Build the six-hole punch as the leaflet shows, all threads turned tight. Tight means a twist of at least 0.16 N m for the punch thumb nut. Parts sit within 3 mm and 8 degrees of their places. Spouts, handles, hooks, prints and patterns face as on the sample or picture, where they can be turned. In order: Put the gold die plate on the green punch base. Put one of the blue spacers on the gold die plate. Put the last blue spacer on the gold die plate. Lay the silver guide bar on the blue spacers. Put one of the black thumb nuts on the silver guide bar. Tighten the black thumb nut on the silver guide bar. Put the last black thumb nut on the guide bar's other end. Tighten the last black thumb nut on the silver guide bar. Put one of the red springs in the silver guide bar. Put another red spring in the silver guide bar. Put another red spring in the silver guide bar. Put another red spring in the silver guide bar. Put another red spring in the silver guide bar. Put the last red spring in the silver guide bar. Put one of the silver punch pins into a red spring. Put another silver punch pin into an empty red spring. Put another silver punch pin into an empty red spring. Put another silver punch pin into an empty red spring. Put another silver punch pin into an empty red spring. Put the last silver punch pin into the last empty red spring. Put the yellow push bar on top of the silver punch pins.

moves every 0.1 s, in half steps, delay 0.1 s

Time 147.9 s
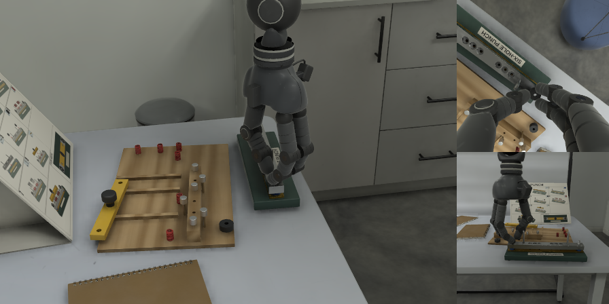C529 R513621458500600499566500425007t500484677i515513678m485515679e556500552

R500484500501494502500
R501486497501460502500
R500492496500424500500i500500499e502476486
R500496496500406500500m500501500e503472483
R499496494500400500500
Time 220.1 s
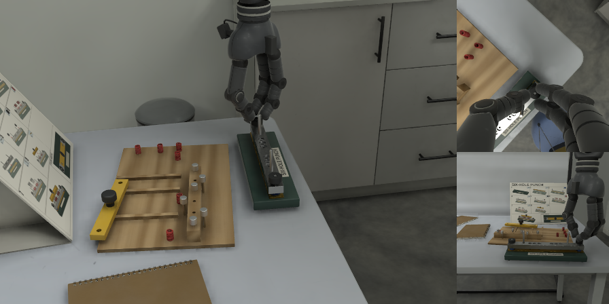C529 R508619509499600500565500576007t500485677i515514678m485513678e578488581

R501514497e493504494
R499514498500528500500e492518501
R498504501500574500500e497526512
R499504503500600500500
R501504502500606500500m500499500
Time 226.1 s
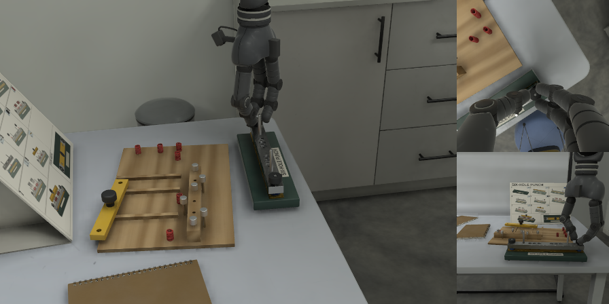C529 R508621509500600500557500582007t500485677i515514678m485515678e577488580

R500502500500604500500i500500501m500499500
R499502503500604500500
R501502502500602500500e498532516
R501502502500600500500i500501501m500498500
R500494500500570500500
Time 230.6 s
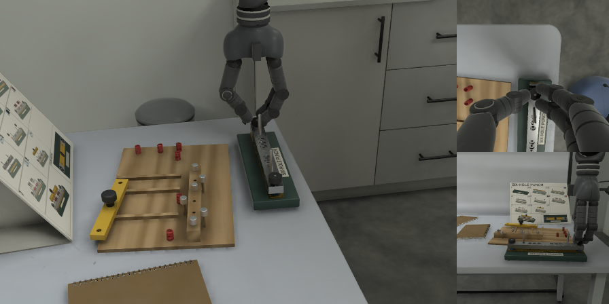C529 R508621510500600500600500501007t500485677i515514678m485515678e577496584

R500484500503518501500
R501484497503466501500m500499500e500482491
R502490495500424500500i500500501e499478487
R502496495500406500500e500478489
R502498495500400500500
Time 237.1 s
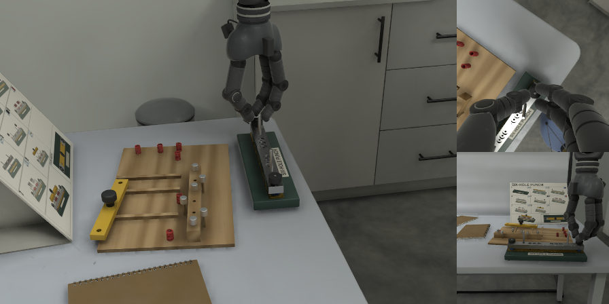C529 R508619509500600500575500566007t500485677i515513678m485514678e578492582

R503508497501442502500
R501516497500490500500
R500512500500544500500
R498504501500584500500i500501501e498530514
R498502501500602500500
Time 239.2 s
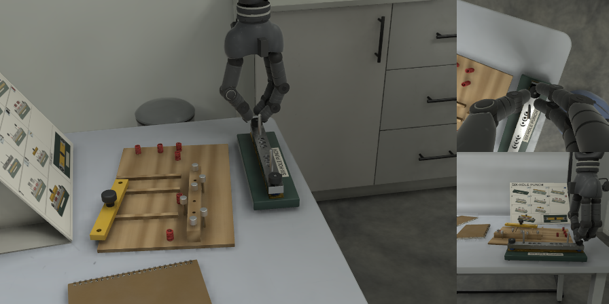C529 R508619509500600500589500545006t500485677i515514678m485513678e578493583

R505496496501398502500m500501500
R505504496500428500500
R501514497500470500500
R500514500500524500500
R498504501500570500500e496526511
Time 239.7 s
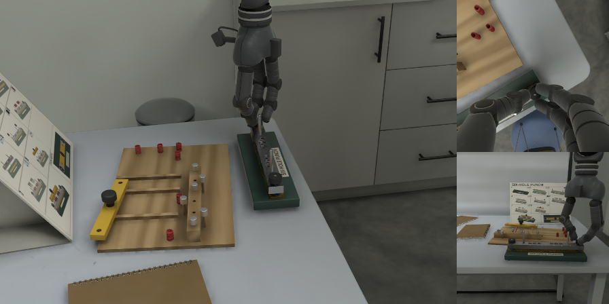C529 R508621509499600500549500587007t500485677i515514678m485514677e578489581

R498504501500596500500i500500501m500500501
R498502501500604500500
R501502502500604500500i500501501e498534516
R501502502500602500500
R502500499500594500500i500502501
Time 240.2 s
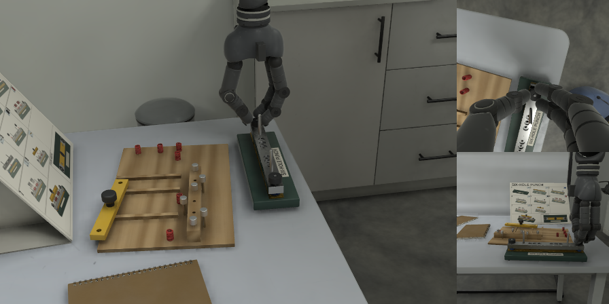C529 R508621510499600500598500519007t500484677i515513678m485516679e577496584

R500492500500562500500i500502501m500497499
R500484500500518500500
R501484497501466502500m500496499e501484493
R502490495501424502500e501474488
R502494495500404500500i500500499m500499500e498478486
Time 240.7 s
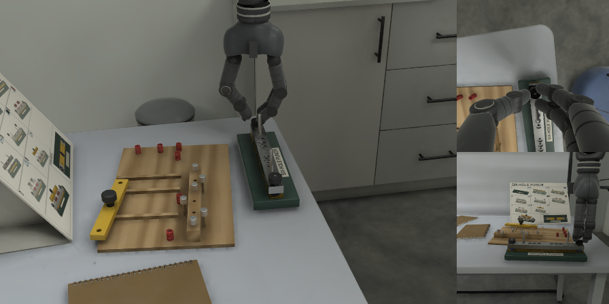C529 R508619510499600500600501503007t500484677i515515679m485514678e578497586

R502498495500400500500i500499499
R504498494500398500500m500501500e497478484
R505498496501396502500
R505500496501412502500
R503510497500452500500
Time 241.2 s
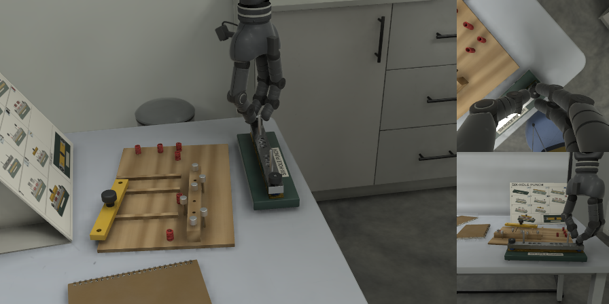C529 R508619509499600500558500581007t500484677i515514678m485514678e578490582

R499514498500500500500e491512495
R498510501500554500500e494524505
R498502501500588500500e498530514
R499502503500602500500i500501501
R501502502500606500500
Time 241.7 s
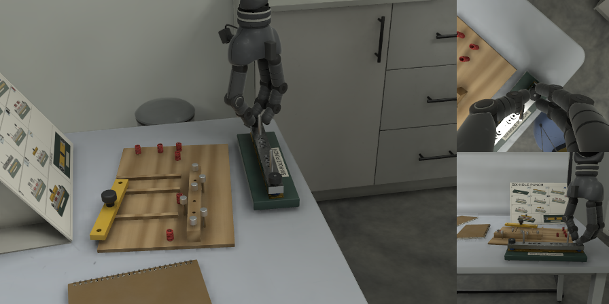C529 R508621509499600500580500560008t500484677i515513677m485516678e577492582

R501502502500604500500i500501501e498534514
R501502502500602500500m500497499
R500500500500576500500m500496499
R501500497500536500500i500502501m500495499
Rm500494498
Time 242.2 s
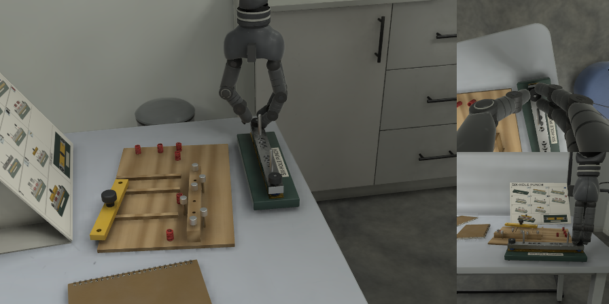C529 R508621510500600500599500485009t500484677i515512678m485517679e577500586

Rt500502499i500503501m500493498
R499500498500502500500t500501499i500504501m500494498
R499498498t500493499i500512501m500502498
R501496497501500502500t500491500i500513501m500503498
R501494497501498502500i500511500m500503498
R502492499500496500500t500497500i500502499m500503499
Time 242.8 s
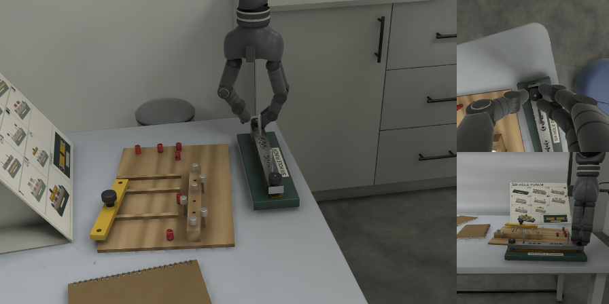C529 R508622510499600500599501484018t500479676i515521679m485518678e577500586

R501494497500472500500i500498499m500503500e500490496
R501496497500438500500t500501500m500502501
R503498497500414500500i500497500
R501500497500406500500e500480489
R502500495500428500500i500499500
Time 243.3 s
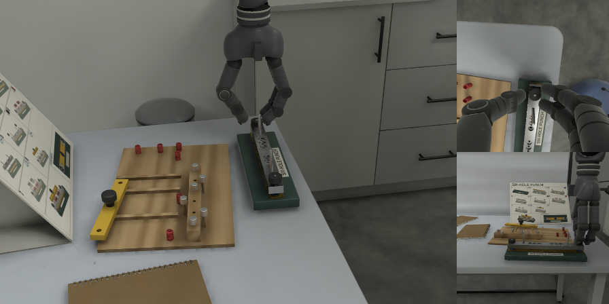C529 R508621510500600500597500523023t500476676i515523678m485522677e578497585

R504502494500468500500
R502504495505492496500
R498506496509500487500
R498504496510500484500
R500500496
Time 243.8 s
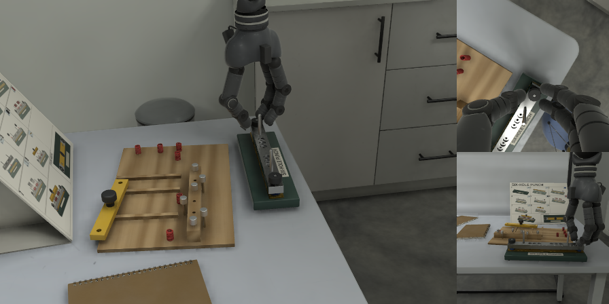C529 R508622509504600503585495553023t500477676i515522678m485522678e574494579

hold
hold
Ri500499500
Rt500504500i500495500m500496500
hold
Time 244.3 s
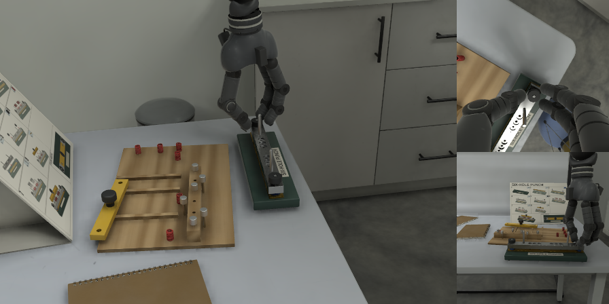C529 R508623509508600505584491553023t500477676i515522678m485522678e572493576

Rt500505500i500495500m500496500
Rt500504500i500495500m500496500
Rt500504500i500495500m500496500
Rt500499500i500498500m500496500
Rt500506498i500495498m500496499
Rt500517492i500487494m500488495
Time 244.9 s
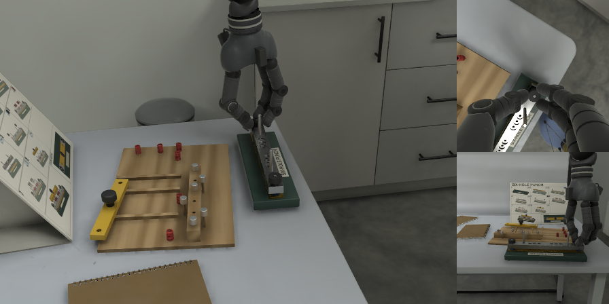C529 R508623509508600505584491553012t500481677i515515678m485516678e572493576

Rt500528486i500479490m500480491
Rt500529485i500478490m500479490
R502496499500504500500i500478490m500479490
R502496499500510500500
R502496499500516500500
R502496499500520500500
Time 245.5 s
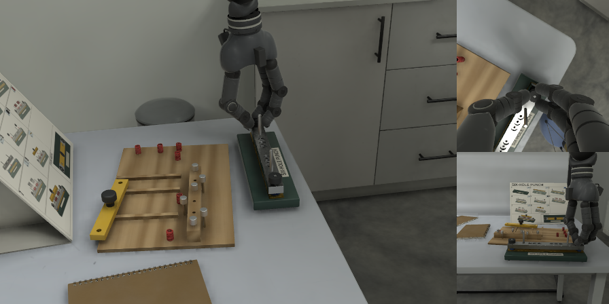C529 R508623509508600505586491550007t500484676i515513677m485515677e572494576

R502496499500522500500
R503496501502524499500
R503496501502526499500
R502496499500528500500
R500496500500528500500
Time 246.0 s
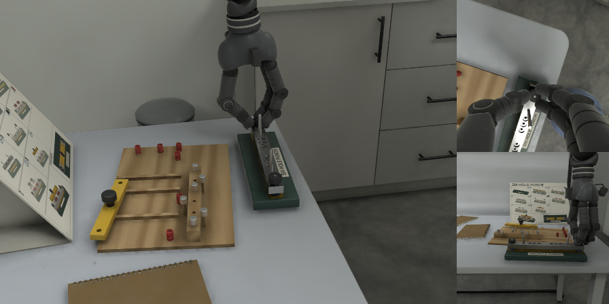C529 R508623509509600503594490532007t500484676i515513677m485515677e572496578

R500496500500528500500
R500496500500528500500e504506509
R500496500500528500500
R502496499500526500500
R502496499500528500500
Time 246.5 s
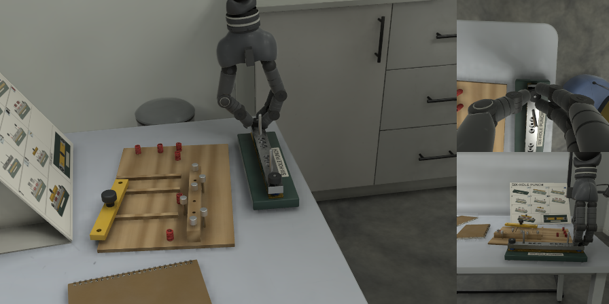C529 R508623510510600500599490507007t500484676i515513677m485515677e573498580

R502496499500528500500e502502504
R502496499502528499500e502484495
R502496499503526501500e503484497
R500496500500526500500
R500496500500528500500
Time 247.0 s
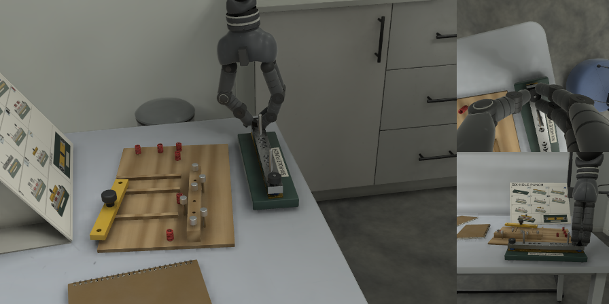C529 R508623510509600499598491482007t500484676i515513677m485515677e574497581

R500496500500528500500
R502496499500520500500
R501496497500510500500
R501496497
hold
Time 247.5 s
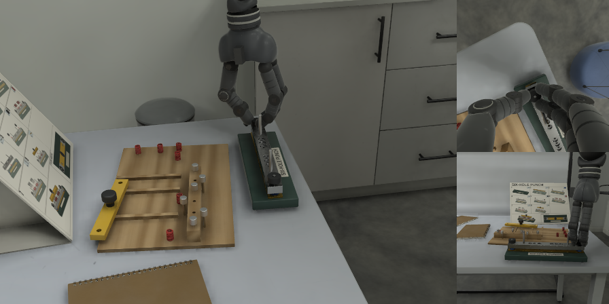C529 R508623510509600496593490464007t500485675i515513677m485515677e575499583

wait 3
R502494499
hold
hold
R499492498t500519491i500485494m500484493
R499490498500498500500t500506498i500495499m500495499
R501490497t500499500i500501500m500501500
R501488497501490502500t500498500i500502500m500502500
R501490497501454506500t500497499i500503499m500503499e502478490
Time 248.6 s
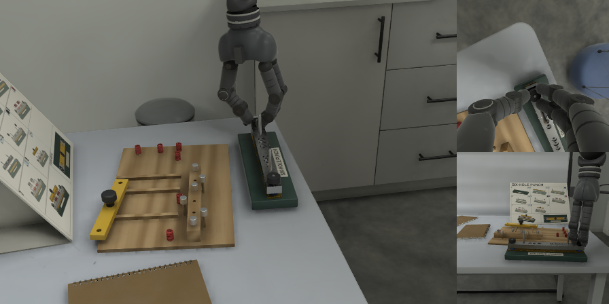C529 R508622510509600496593490466010t500483676i515515678m485516678e575499583

R502494495500416511500t500497499i500503499m500504499e502468486
R505498496499398512500m500503500
R505498496499396512500t500498500i500504500e509470496
R503498497500422509500t500498501m500501501
R502496495500456504500t500498501i500503501m500501501
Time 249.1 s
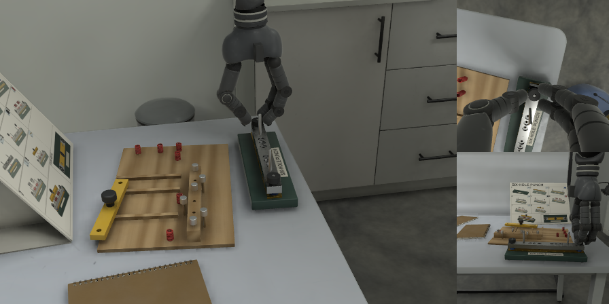C529 R508622510502600500594498534017t500479675i515518677m485520677e577491581

R501500493504482494500t500498501
R500504496509494485500m500501500
R498504495509500487500
hold
R502496499502500499500
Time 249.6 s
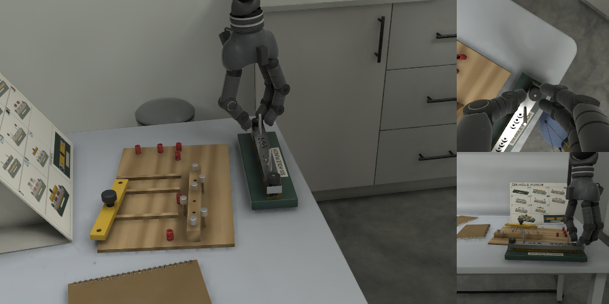C529 R508623509507600505584491553021t500477676i515521678m485521678e573489574

hold
Rt500502500i500497500m500498500
Rt500504500i500495500m500495500
Rt500505500i500495500
Rt500504500i500495500m500495500
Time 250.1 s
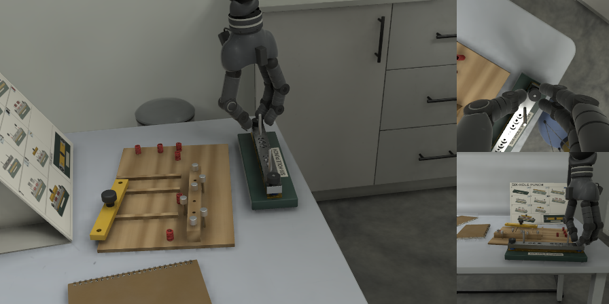C529 R508622509508600505584491553018t500479676i515519678m485520678e572489573

Rt500504500i500499500m500495500
Rt500502500m500495500
Rt500503499i500496499m500498499
Rt500514494i500487495m500490495
Rt500521489i500481492m500484492
R502498499500504500500t500520490
R503496501500510500500t500520491i500483493m500485494
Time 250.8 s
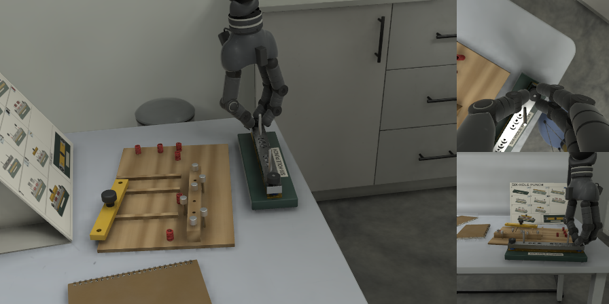C529 R508622509508600505584491553008t500484676i515515678m485515677e572489573

R503496501500516500500t500520491m500485494
R503496501500520500500t500523489i500481492m500482493
R501496502500524500500t500526487i500479491m500480491
R501498502500526500500t500528485i500478490m500478490
R501498502502528499500
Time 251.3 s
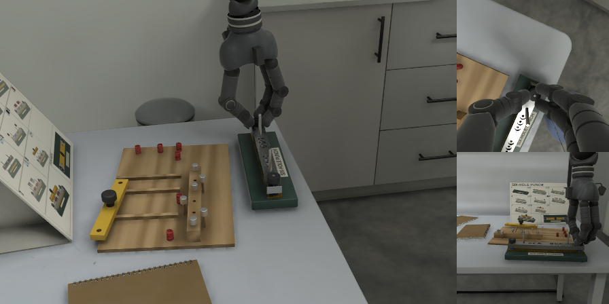C529 R508622509508600504591491540007t500484676i515513677m485514677e573490575

R501498502502528499500e501510506
R503498501500522500500i500480491
R503498501500516500500
R503502503500512500500t500526486m500481491
R503506501500510500500
